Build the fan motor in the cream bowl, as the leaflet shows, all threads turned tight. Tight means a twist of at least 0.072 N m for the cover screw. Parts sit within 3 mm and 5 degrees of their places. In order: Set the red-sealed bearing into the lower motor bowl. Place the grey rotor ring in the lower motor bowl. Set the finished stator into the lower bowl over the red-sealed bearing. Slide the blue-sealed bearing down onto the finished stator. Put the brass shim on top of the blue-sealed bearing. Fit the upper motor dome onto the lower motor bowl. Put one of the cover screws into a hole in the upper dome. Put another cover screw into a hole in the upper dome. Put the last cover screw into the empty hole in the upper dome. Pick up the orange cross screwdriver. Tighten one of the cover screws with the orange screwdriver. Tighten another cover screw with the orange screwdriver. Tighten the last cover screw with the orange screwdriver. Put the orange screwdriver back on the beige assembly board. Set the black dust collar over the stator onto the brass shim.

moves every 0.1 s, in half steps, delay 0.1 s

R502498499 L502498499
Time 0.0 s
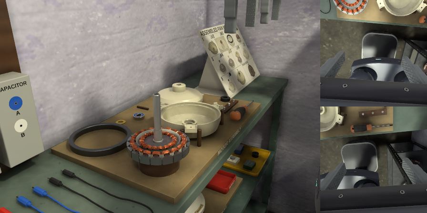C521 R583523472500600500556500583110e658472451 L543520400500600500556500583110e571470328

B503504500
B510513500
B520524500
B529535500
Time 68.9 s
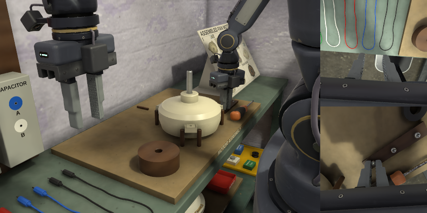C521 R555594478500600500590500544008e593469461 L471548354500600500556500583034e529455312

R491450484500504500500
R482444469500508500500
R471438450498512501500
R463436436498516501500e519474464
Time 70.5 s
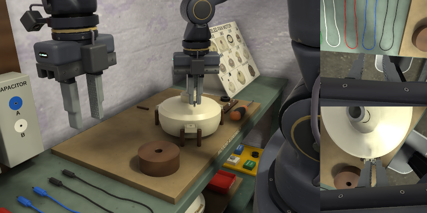C521 R521570422500600500600500496008e579460435 L471548354500600500556500583034e529455312

R490534483
R497530495
R502516499
hold
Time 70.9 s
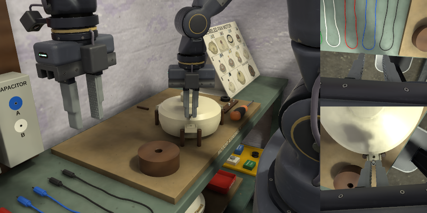C521 R519577420500600500600500494008e573462433 L471548354500600500556500583034e529455312

R503500501
hold
hold
R503508501
R504516500
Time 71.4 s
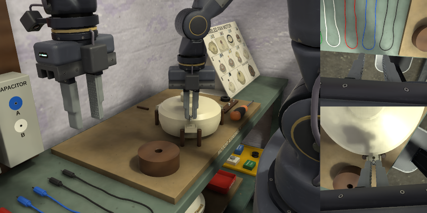C521 R519577420499600500600501494008e572462433 L471548354500600500556500583034e529455312

R504518500
R503512501e491508508
R503510501
R503510501
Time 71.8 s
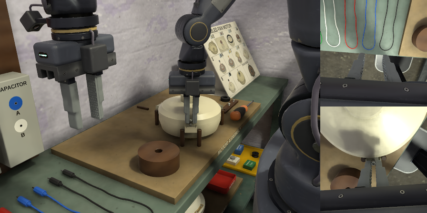C521 R520581420500600500600500494008e570463434 L471548354500600500556500583034e529455312

R502510499
R502508499
R503506501
hold
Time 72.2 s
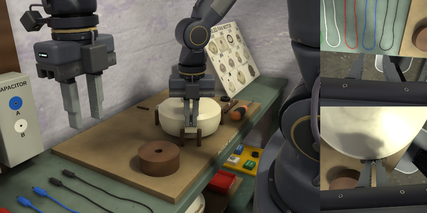C521 R520582420499600500600501494008e569464434 L471548354500600500556500583034e529455312

hold
R503500501500500500510
hold
hold
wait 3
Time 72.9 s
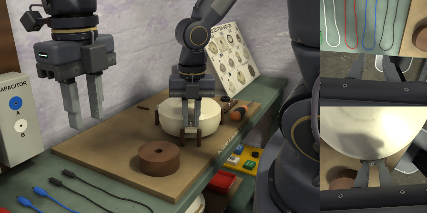C521 R520582420500600500600500494018e569464434 L471548354500600500556500583034e529455312

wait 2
R503480501500500500504
R505460501
R510452506
R520454514500496500500
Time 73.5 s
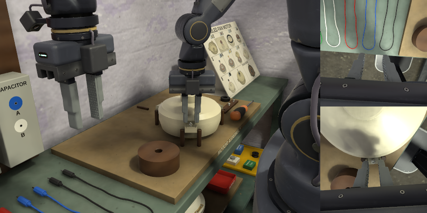C521 R520577420500600500600500494018e574461434 L471548354500600500556500583034e529455312

R538466534500490500500
R555480551500486500500
R568490567500484500500
R573496578500482500500
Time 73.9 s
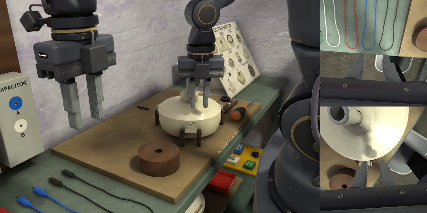C521 R529571429499600500600501502022e587458439 L471548354500600500556500583034e529455312

R574498584500480500500
R567500584500480500500
R556502574502484499500
R542504561502486499500
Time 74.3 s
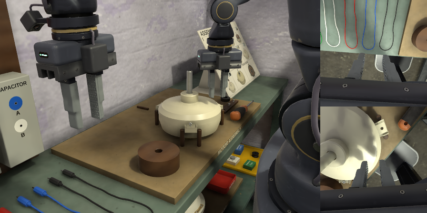C521 R543571446499600499599501516022e600457444 L471548354500600500556500583034e528455312

R534512554502488499500
R530520556500488500500
R533532569500486500500
R536540583502484499500
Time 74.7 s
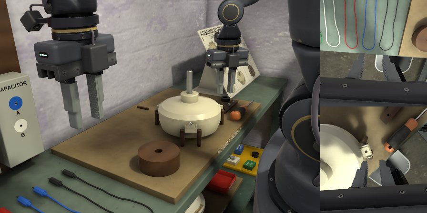C521 R550574459499600499597501526022e602459448 L471548354500600500556500583034e528455312

R536544590502482499500
R533544594500482500500
R529540590500484500500
R523534579503484501500
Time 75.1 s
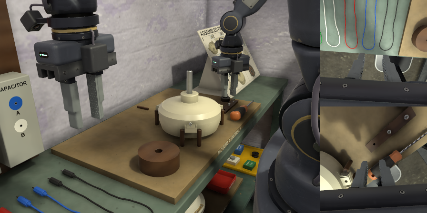C521 R557584478500600499593501537022e600464457 L471548354500600500556500583034e528455312

R517526557503488501500
R513516539502492499500
R506506518
hold
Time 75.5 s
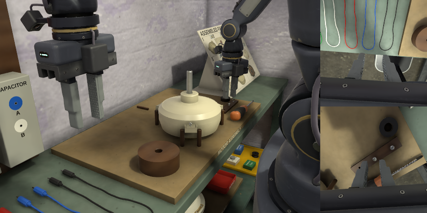C521 R561589490500600500590500544022e599468462 L471548354500600500556500583034e529455312

hold
hold
hold
R499512498
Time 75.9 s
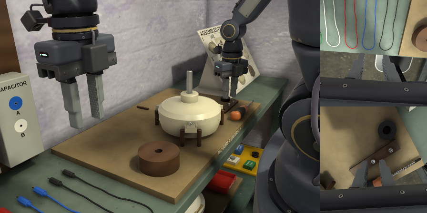C521 R560589490500600500590500544022e599468462 L471548354500600500556500583034e529455312

R499524498
R500526500
R502522499501500502478e496514516
R502514499
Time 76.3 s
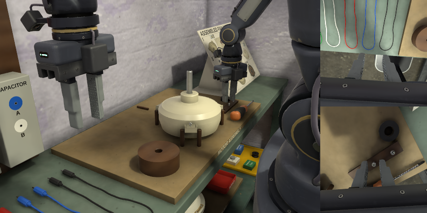C521 R560594490500600500590500545022e597471465 L471548354500600500556500583034e529455312

R502506499
R502502499
hold
hold
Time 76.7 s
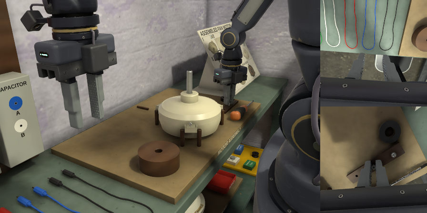C521 R560595490499600500589501545008e597471466 L471548354500600500556500583034e528455312

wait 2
R501482497
R497464495
R480456489500494500500
R460460479500490500500
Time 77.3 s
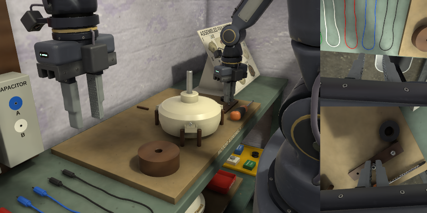C521 R559591489499600500589500545008e599468463 L471548354500600500556500583034e529455312

R439460470500484500500
R423460461499480498500
R413456458500478500500
R411458457500478500500
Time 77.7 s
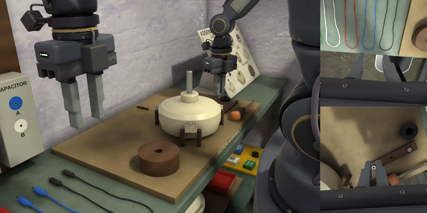C521 R545582483500600500583500556008e594467459 L471548354500600500556500583034e528455312

R412458456500478500500
R412458456498478501500
R410460455498478501500
R411466457500478500500
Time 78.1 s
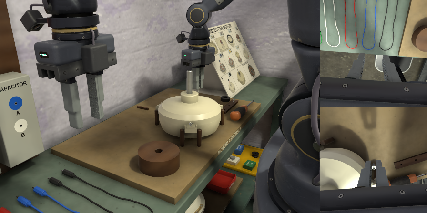C521 R526573474500600500573500569008e585468457 L471548354500600500556500583034e529455312

R410480455500476500500
R410494455501476502500
R421512462501480502500
R439526470500486500500
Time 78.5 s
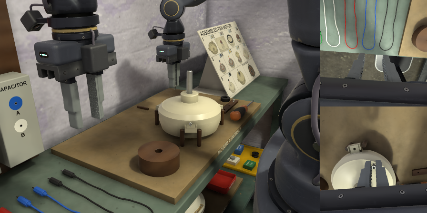C521 R506570464500600500560500580008e572473455 L471548354500600500556500583034e529455312

R464532481498490501500
R487528494
R497516499
hold
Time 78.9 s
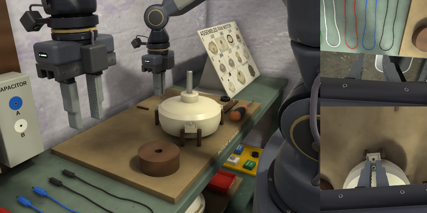C521 R499576461500600499555501584008e566477455 L471548354500600500556500583034e529455312

hold
R503498501
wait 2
R503508501
R503518501
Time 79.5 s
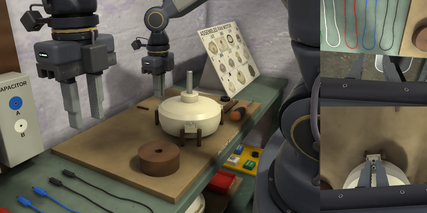C521 R499577461500600499555501583008e566477455 L471548354500600500556500583034e529455312

R503520501
R502514499
R503510498
R503510498
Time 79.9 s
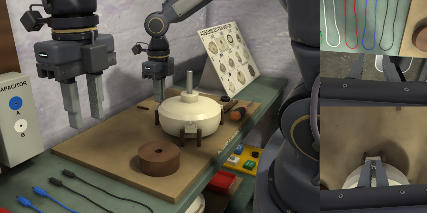C521 R499581461500600499555501583008e565479456 L471548354500600500556500583034e529455312

R502510499
R502508499
R502504499
R503502501
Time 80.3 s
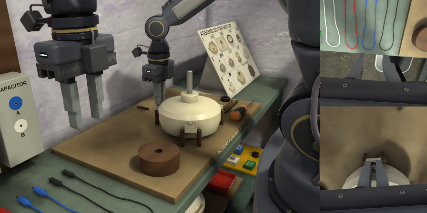C521 R499582461500600499555501583008e564479456 L471548354500600500556500583034e529455312

hold
hold
R503500501500500500510
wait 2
R502498499
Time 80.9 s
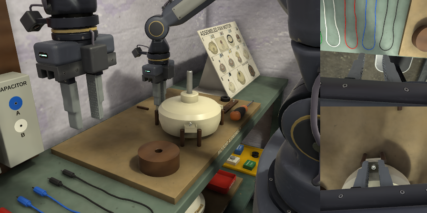C521 R499582461500600499555501583018e564480456 L471548354500600500556500583034e529455312

hold
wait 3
R503482501501500502504 L514494513503500498516
R507466505501498502500 L530490529509500495500
R522464518500494500500e528486509 L551486549514500492500
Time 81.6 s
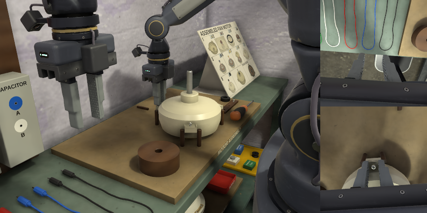C521 R499580461499600500555501584018e566478456 L473547356501600502556498583034e529455312

R538476534500492500500e536490519 L564482563517500490500
R555486551500488500500e546490524 L573478575520500486500
R564494560502484499500e549490525 L580476579522500485500
R560500553502484499500 L581476580523500484500
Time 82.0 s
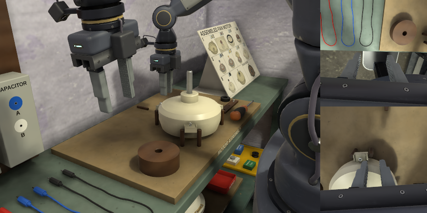C521 R508576470499600500549501587022e575475460 L487544369510599514555483582050e532455310

R554504545500486500500 L582474582523500484500
R556510542500488500500 L578474580523500484500
R570516545500486500500 L579474581523500484500
R583520549500482500500 L581474580523500484500
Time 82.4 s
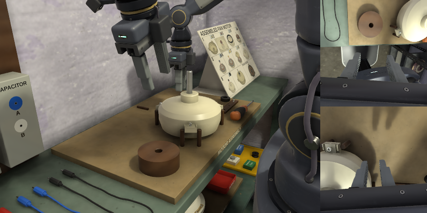C521 R520577480499600500539500592022e584474464 L503539387520593530552463577050e533455309

R592522551502480499500 L581474580524500486500
R599524547502480499500 L581474580524500486500
R599524540500480500500 L577474578523498484500
R602524536500480500500 L571474572522500485500
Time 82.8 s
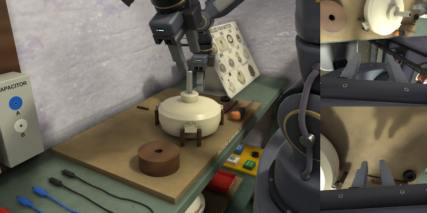C521 R540583490500600500525500597022e596472467 L521533404530584545547446570050e532454312

R601524532502480499500 L561478562519500489500
R596522523502482499500 L547484545516500491500
R586518517500484500500 L530490529510500494500
R564512511500488500500 L514494513505500497500
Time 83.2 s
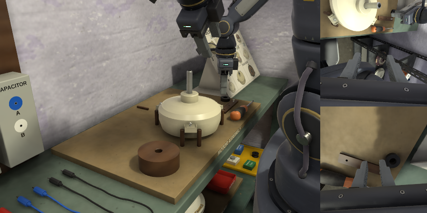C521 R561588497499600500511500599022e607472467 L532529416536575555542434563050e531454315

R542508508502492499500 L505496504
R522504501
hold
hold
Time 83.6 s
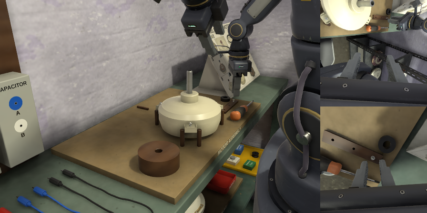C521 R568590498500600501506499600022e610471467 L533529418537574556541433562050e531454315

hold
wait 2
R499498498 L499500494
hold
hold
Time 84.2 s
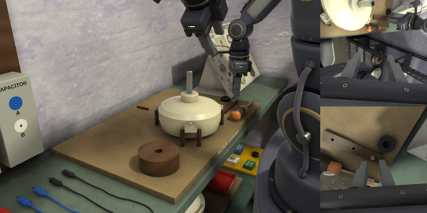C521 R568590498500600501506499600022e609471467 L533529417537574556541433562050e531454315

R499498498
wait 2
R501508497
R498518497497500499500
R498524497
